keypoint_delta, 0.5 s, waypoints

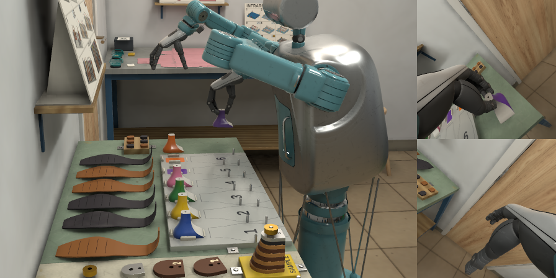R -137 392 1978, 0 100 0, -99 0 -12, 96, tips 15 -12 123, 24 105 124, 6 106 125. L 51 488 1736, 0 100 0, 100 0 3, 14, tips 15 -31 125, 24 -60 126, 6 -61 125. Base. Camera 602, 1 32 95, 100 -2 0

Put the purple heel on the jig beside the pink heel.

R500501499500499501500499501i500500500m500500500 L446484383487500501515501500t501490497i499506498m500504499 B500500500
